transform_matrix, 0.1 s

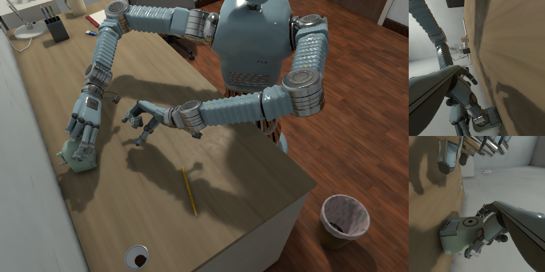R 580 -470 836, 57 -51 -65, 79 57 24, 89, tips 16 35 128, 26 140 127, 6 141 127, -10 63 71, -21 61 63. L 477 -339 818, 61 -62 -50, 72 69 2, 61, tips 16 -31 127, 16 -147 127, 7 -69 81, -9 -63 72, -20 -60 63. Camera 1003 56 1487, -62 -18 -77, -21 98 -6
right matrix: -0.242 0.788 0.566 0.580 0.646 0.566 -0.512 -0.470 -0.724 0.242 -0.646 0.836; gripper: 0.089; thumb: 0.016 0.035 0.128; index: 0.026 0.140 0.127; middle: 0.006 0.141 0.127; ring: -0.010 0.063 0.071; little: -0.021 0.061 0.063
left matrix: -0.340 0.719 0.606 0.477 0.371 0.695 -0.616 -0.339 -0.864 0.016 -0.503 0.818; gripper: 0.061; thumb: 0.016 -0.031 0.127; index: 0.016 -0.147 0.127; middle: 0.007 -0.069 0.081; ring: -0.009 -0.063 0.072; little: -0.020 -0.060 0.063

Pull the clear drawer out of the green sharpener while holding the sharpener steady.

right matrix: -0.241 0.791 0.563 0.586 0.648 0.563 -0.513 -0.476 -0.722 0.241 -0.648 0.828; gripper: 0.083; thumb: 0.016 0.036 0.127; index: 0.026 0.134 0.127; middle: 0.006 0.136 0.127; little: -0.020 0.061 0.063
left matrix: -0.340 0.719 0.607 0.480 0.370 0.695 -0.616 -0.350 -0.865 0.015 -0.502 0.807; thumb: 0.015 -0.031 0.127; middle: 0.007 -0.069 0.082; little: -0.020 -0.061 0.063
